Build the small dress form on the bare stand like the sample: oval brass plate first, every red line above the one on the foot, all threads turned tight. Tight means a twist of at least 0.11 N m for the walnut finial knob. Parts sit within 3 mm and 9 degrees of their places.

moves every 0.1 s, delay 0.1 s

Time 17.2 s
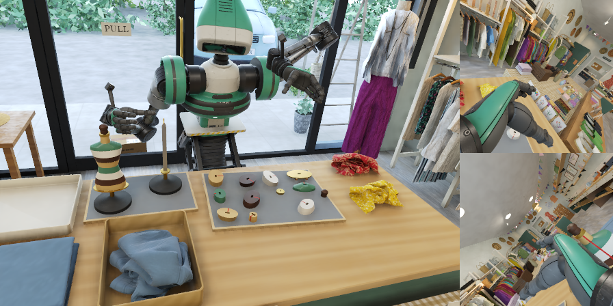C528 R441596481596484476472479406096t515488623i521606624m504606625r487607622l472604602e412657585 L566575500488538408401500513096t515512623i521394624m504394625r487393622l472396602e604544606

hold
R500497501 L500497501e498496502
R500492501e504496498 L500492501e493486506
R499486501e506492496 L499485501e489476508
R499481501499500500500e505486497 L499480502e488470509
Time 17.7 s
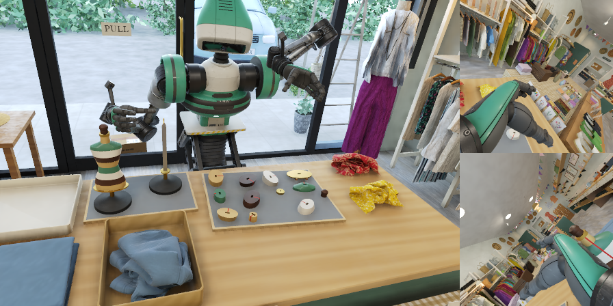C528 R441594482596484476472479406096t515488623i521606624m504606625r487607622l472604602e413656585 L566573500488538408401500513096t515512623i521394624m504394625r487393622l472396602e602541607

R499476501e503482497 L499476502499500500500e488468509
R500474501e501480496 L500473501e489468509
R500475500e500480497 L500475500e490470507
R500478500e500480499 L500478500e492472504
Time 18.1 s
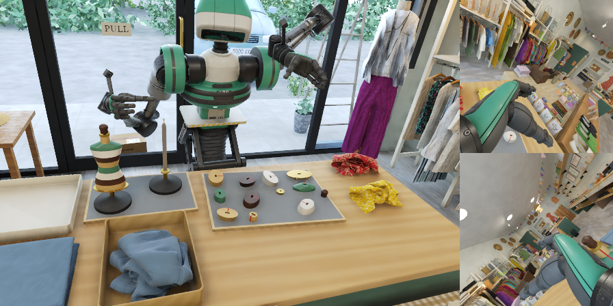C528 R441583482596483476472478406096t515488623i521606624m504606625r487607622l472604602e414649583 L566561501488537408401501513096t515512623i521394624m504394625r487393622l472396602e597528611

R500480500e501480500 L500481499e493474503
R500482500e502481500 L500482500e494475502
R500481499e501481500 L500481500e494475502
R500480499e501480499 L501480500e494475502
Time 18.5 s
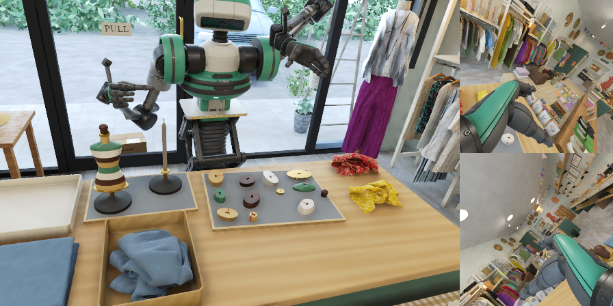C528 R441574482596483476472478406096t515488623i521606624m504606625r487607622l472604602e414640583 L565553501488537408401501513096t515512623i521394624m504394625r487393622l472396602e594517613

R500479500e501480500 L501480500e495475502
R500480500e502480500 L500480499501500500500e495475501
R500480500e501480500 L500480499e495475501
R500480499e501480500 L500481500e495476501
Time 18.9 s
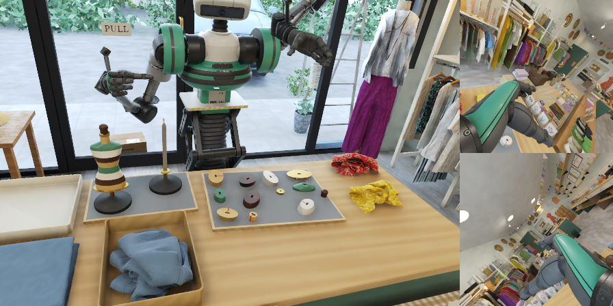C528 R441565482596483476472478406096t515488623i521606624m504606625r487607622l472604602e415632582 L566544501488538408401501513096t515512623i521394624m504394625r487393622l472396602e592506614

R501481499501500500500e501480500 L500481500e496476501
R501481500e502480500 L500480499e496476501
R500483500e503480501 L500482499e496476500
R500488499e506481503 L501488499e497477498
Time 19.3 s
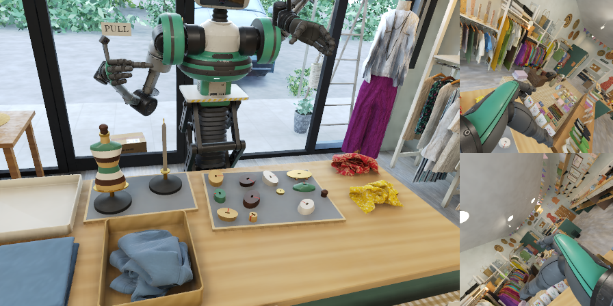C528 R441557482596484476472479406096t515488623i521606624m504606625r487607622l472604602e415623582 L566535500488538408401500513096t515512623i521394624m504394625r487393622l472396602e590495614

R500494499e505489502 L501494500e497485498
Re502497501 L500499500
hold
hold
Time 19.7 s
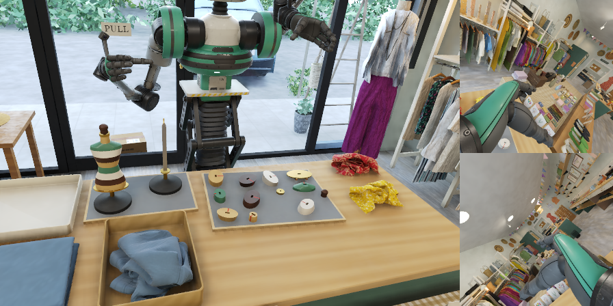C528 R441555481596484476472479406096t515488623i521606624m504606625r487607622l472604602e417618583 L566534500488538408401500513096t515512623i521394624m504394625r487393622l472396602e588489614

hold
hold
B499497495
B495491483
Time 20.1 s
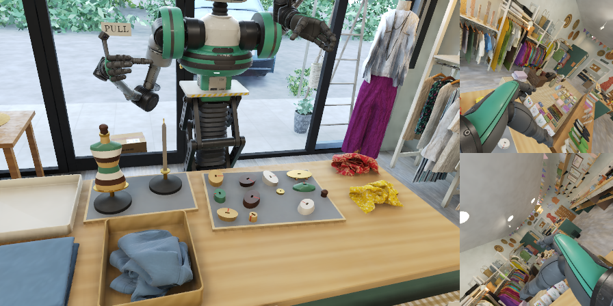C528 R441554481596484475472479406096t515488623i521606624m504606625r487607622l472604602e417618583 L566533500488538408401500513096t515512623i521394624m504394625r487393622l472396602e588489614

B490483468
B486475454
B483469443
B480466436
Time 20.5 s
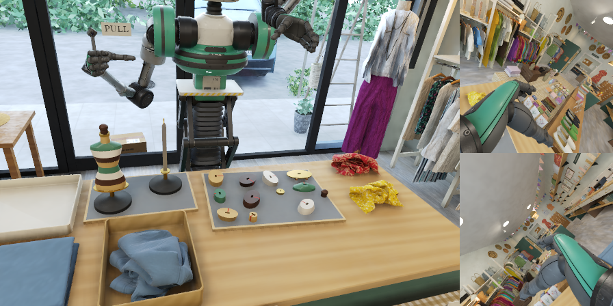C528 R420554489592484465462479410096t515488623i521606624m504606625r487607622l472604602e408618591 L546534494478538410403500524096t515512623i521394624m504394625r487393622l472396602e582489607

B480465434
B481467436
B483471444
B486477455
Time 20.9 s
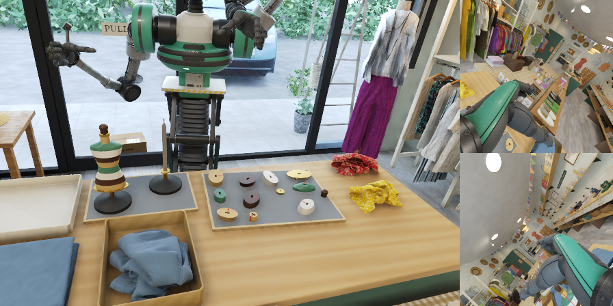C528 R382555510584483448446479419096t515488623i521606624m504606625r487607622l472604602e391618611 L506533490462538416409501542096t515512623i521394624m504394625r487393622l472396602e565489593

B491484470
B496493485
hold
R505499497
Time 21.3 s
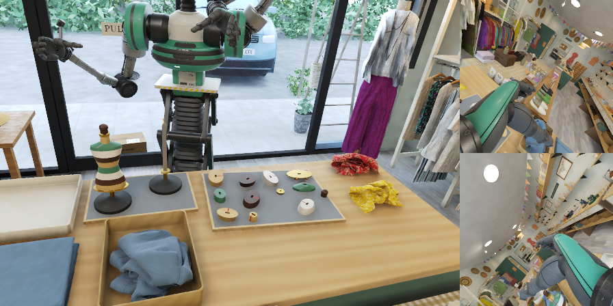C528 R368554521580483442439479423096t515488623i521606624m504606625r487607622l472604602e384618623 L491533492455538419413501549096t515512623i521394624m504394625r487393622l472396602e555489588

hold
hold
hold
hold
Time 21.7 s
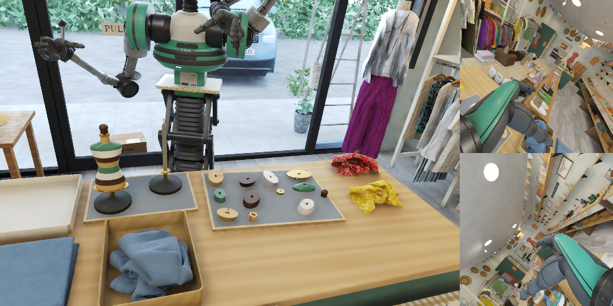C528 R370554519580484442440479423096t515488623i521606624m504606625r487607622l472604602e385618623 L493533491455538419413500549096t515512623i521394624m504394625r487393622l472396602e556489588

hold
hold
hold
Li499500500m500504500
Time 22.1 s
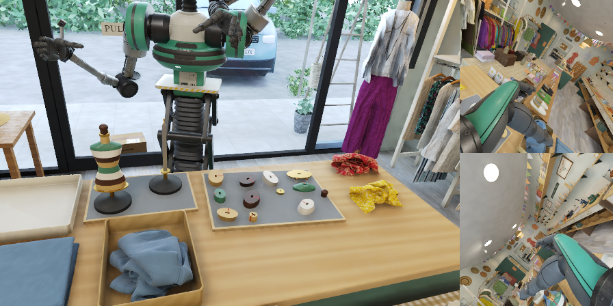C528 R370554520580484442440479423096t515488623i521606624m504606625r487607622l472604602e385618623 L492533491455538419413500549096t515512623i521394624m504394625r487393622l472396602e555489588

Li498500500m500524497r500516501l500505502
Li496500500m501550480r500543492l502529507
Li495500500m502554456r502562465l506558491
Lm502534457r503547448l507558463
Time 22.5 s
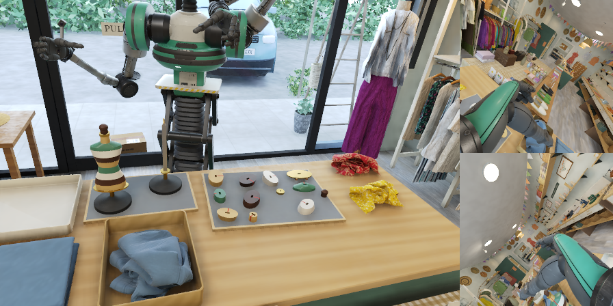C528 R370554520580484442440479423096t515488623i521606624m504606625r487607622l472604602e385618623 L492533491455538419413501549083t515512623i518395624m505434614r487426618l473415608e556489588

Lm501512474l505532455
Ll501507467
Lm500501495l500500489
Lr500500495l500500495
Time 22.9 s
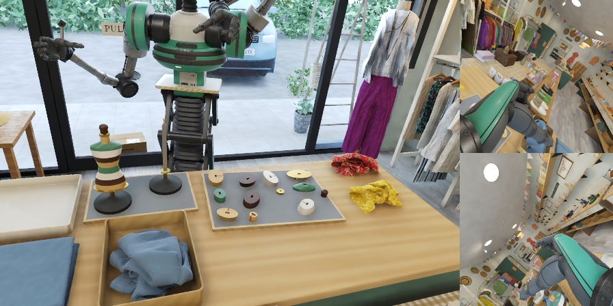C528 R370554520580484442440479423096t515488623i521606624m504606625r487607622l472604602e385618623 L493533491455538419413500549071t515512623i515396624m506456578r490460570l479461562e556489588

L500500500r500500498l500500498
L501502500502500502500r500500498
L503505500504500505500r500500499
L505508500507501507500
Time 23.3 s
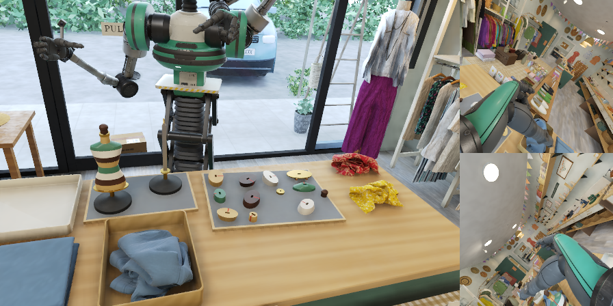C528 R370554520580484442440479423096t515488623i521606624m504606625r487607622l472604602e385618623 L493534491454538420413498549071t515512623i515396624m506456575r490460567l479462560e556489588

L505511500509501510500e513508503
L505512501511502513500e514510504
L503513502512503517500e518514504
L501513503513504520500e522518503
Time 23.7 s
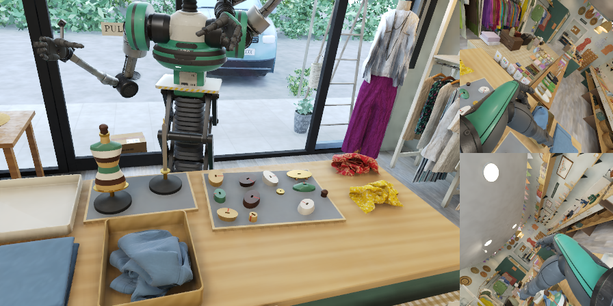C528 R370554520580484442440479423096t515488623i521606624m504606625r487607622l472604602e385618623 L494539491446541426416476549071t515512623i515396624m506456575r490460566l479462560e561493589

L499512504514504524500e523522503
L496508505514506528500e524525504
L493503505513507532500e526530504
L491494505512507536500e526533504
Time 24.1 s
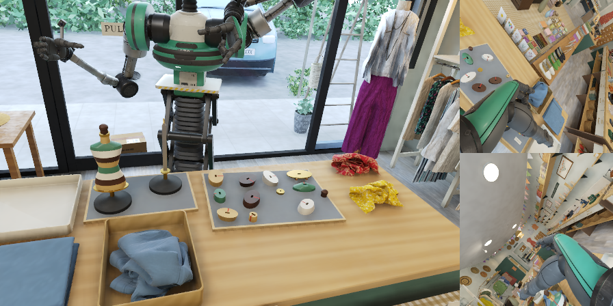C528 R370554520580484442440479423096t515488623i521606624m504606625r487607622l472604602e385618623 L492543494427529438437437545071t515512623i515396624m506456575r490460566l479462560e571502591

L492486504510507541500e525538504
L496477501508506545500e524543504
L503468497506504548500e522548503
L514462492504501551500e519551503
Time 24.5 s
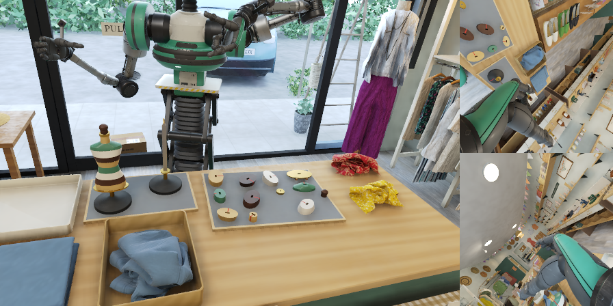C528 R370554520580484442440479423096t515488623i521606624m504606625r487607622l472604602e385618623 L489534495417485446492408538071t515512623i515396624m506456575r490460566l479462560e582518592

L527461486503497553500e515553502
L542465480503493555500e511559499
L557476475505489556500e506561500
L569492470507485555500e500562498
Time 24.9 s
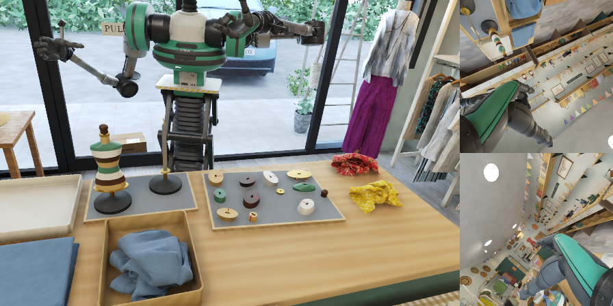C528 R370554520580484442440479423096t515488623i521606624m504606625r487607622l472604602e385618623 L504516488457433440559428537071t515512623i515396624m506456575r490460566l479462560e588540593

L574514468511482554500e495562498
L572540467517480552500e489562497
L563565468523480549500e483560495
L546588473529482546500e477558494
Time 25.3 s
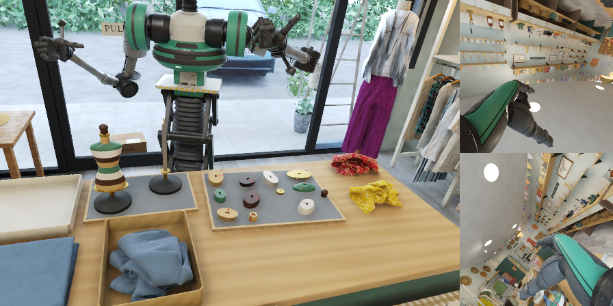C528 R370554520580484442440479423096t515488623i521606624m504606625r487607622l472604602e385618623 L539526474530441425584480550071t515512623i515396624m506456575r490460566l479462560e587566592

L526606480535485543500e472555493
L508615491540488540500e470548494
L499615503543490538500e473538497
L501606516542490537500e478528502
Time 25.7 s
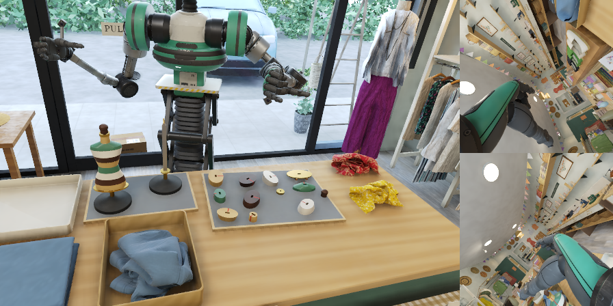C528 R370554520580484442440479423096t515488623i521606624m504606625r487607622l472604602e385618623 L550575467563515424577501564071t515512623i515396624m506456575r490460566l479462560e575590590

L510595528540488537500e484521509
L520582537535485539500e488517516
L529565540528481540500e489516522
L534549538520478538500
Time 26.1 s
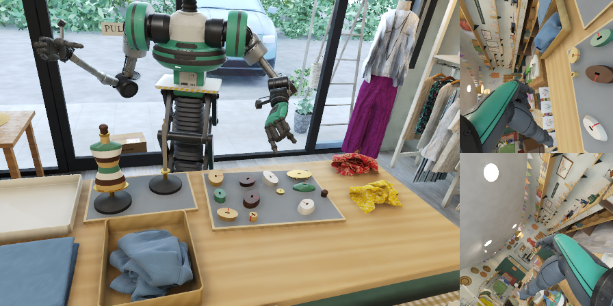C528 R370554520580484442440479423096t515488623i521606624m504606625r487607622l472604602e385618623 L554617482545581462561503579071t515512623i515396624m506456575r490460566l479462560e568600594

L535537536514478534500
L535530536511478530500
L533526536510478527500
L531522536508480524500e493504524
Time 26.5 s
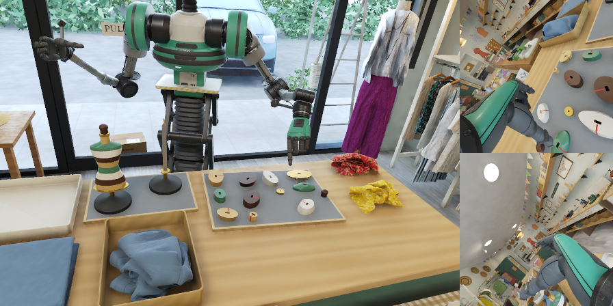C528 R370554520580484442440479423096t515488623i521606624m504606625r487607622l472604602e384618623 L568633499506599489529508595071t515512623i515396624m506456575r490460566l479462560e563606605

L528518535506482521500e495501524
L526514533505483519500e494501522
L523511530504484516500e494501518
L519508527503487514500e495500516
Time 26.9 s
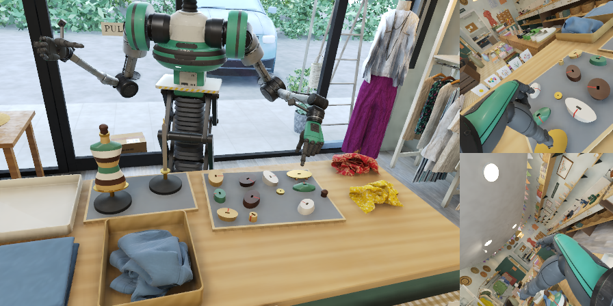C528 R370554520580484442440479423096t515488623i521606624m504606625r487607622l472604602e385618623 L578641514476597495500505600071t515512623i515396624m506456575r490460566l479462560e559607615

L516506523503490511500e496499513
L513504518502492508500e497499510
L509503513501494506500e498499508
L505502508501496504500
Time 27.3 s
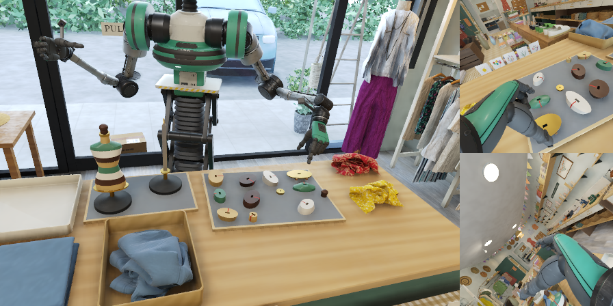C528 R370554520580484442440479423096t515488623i521606624m504606625r487607622l472604602e385618623 L584643523462592493484501599071t515512623i515396624m506456575r490460566l479462560e557607621

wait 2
L500500500500500500500
hold
L500502500t500497501i500501500
L500510499t500495502i500505502m500500499r500499499l500499499
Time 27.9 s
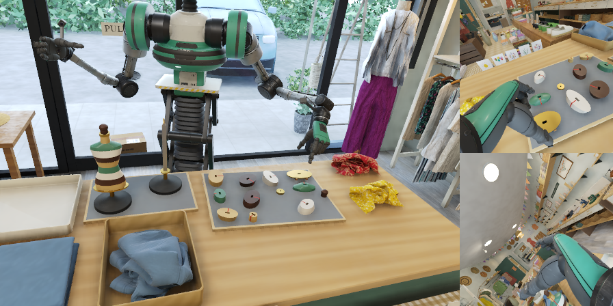C528 R370554520580484442440479423096t515488623i521606624m504606625r487607622l472604602e385618623 L585643525460591492482500598071t515512623i515396624m506456575r490460566l479462560e557607623

L500519499t500499500i500499500m500500499l500499500
L500527500t500499500i500498499m501500500
L500531501t500501500i500497499m500500501
L501525502r500500501
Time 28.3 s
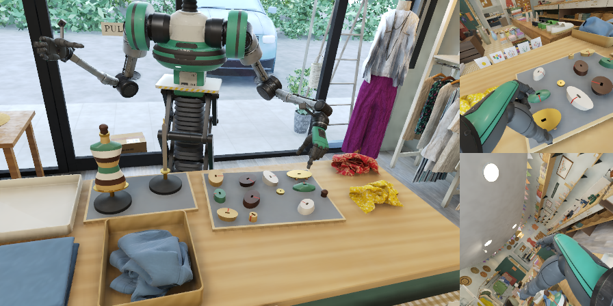C528 R370554520580484442440479423096t515488623i521606624m504606625r487607622l472604602e385618623 L585651525460591493482500598067t515509624i515398625m506456574r490459565l478461560e555608622

L502516502
L501508502
hold
hold
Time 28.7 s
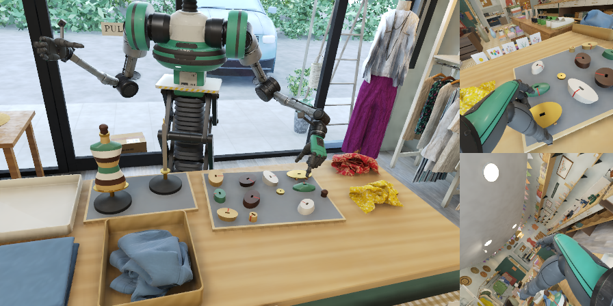C528 R370554520580484442440479423096t515488623i521606624m504606625r487607622l472604602e385618623 L585659526460591493482500598068t515509624i515397625m506456575r490459566l478461560e554610621

hold
L500500500t500495501i500507501
L500502500t500494501i500508501
L500504500i500507500
L499505499t500497500
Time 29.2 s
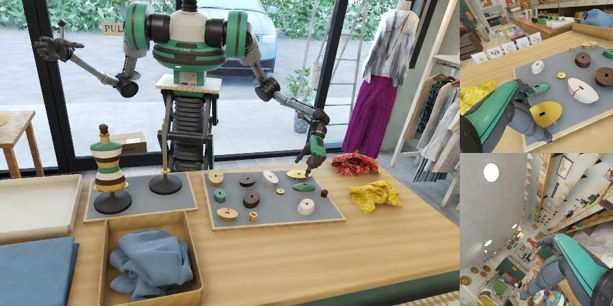C528 R370554520580484442440479423096t515488623i521606624m504606625r487607622l472604602e385618623 L585659526460591493482500598061t515505625i515403626m506456575r490459566l478461560e554610621

L499505499t500497500
L500505500i500504501m500500499
L500505500t500500499i500499500
L499505500t500500499i500499500
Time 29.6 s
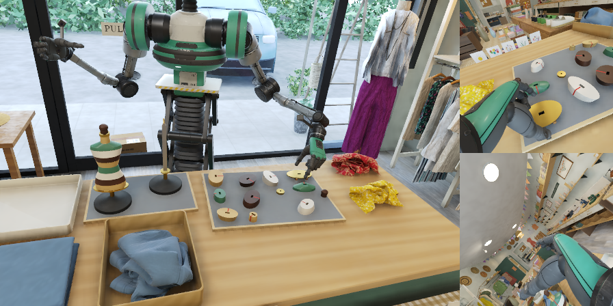C528 R370554520580484442440479423096t515488623i521606624m504606625r487607622l472604602e385618623 L585661525460591493482500598055t516501625i515407625m506456575r490459566l478461560e553610620

L499505500
L500505500
L500505500
L500505500
